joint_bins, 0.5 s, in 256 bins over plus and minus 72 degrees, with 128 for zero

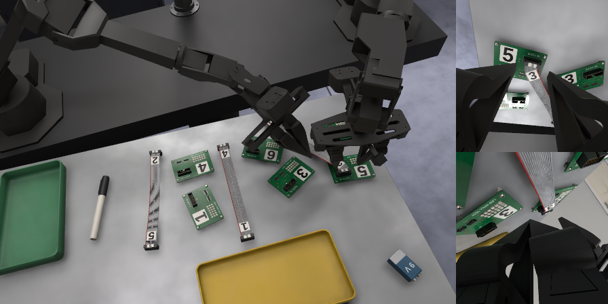R joints 66 48 65 -63 29 97, 424 118 44, 69 48 -54, -39 88 28, 0. L joints 35 33 70 2 77 -153, 467 177 54, -4 -2 -100, -13 -99 2, 40. Camera 762 -80 630, -55 8 -83, 27 96 -9

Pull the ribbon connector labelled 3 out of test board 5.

128 129 126 128 129 126 0 128 129 128 127 128 128 155
